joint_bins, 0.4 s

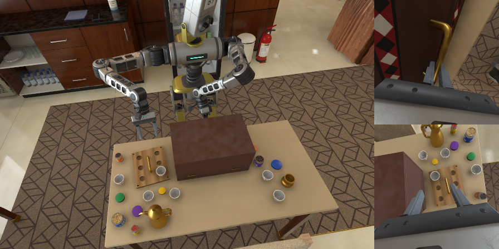R joints 111 74 -110 117 -104 65 42, 474 -314 258, 48 4 -88, 9 -100 0, 65. L joints 98 -4 -128 120 -126 81 47, 345 17 103, 56 13 -82, -82 1 -57, 12. Torso joints 450. Base. Camera 1142 -188 1105, -64 7 -77, 16 99 -5

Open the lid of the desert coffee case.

128 128 128 127 129 128 128 151 168 148 155 136 160 125 98 16 127 128 128 128
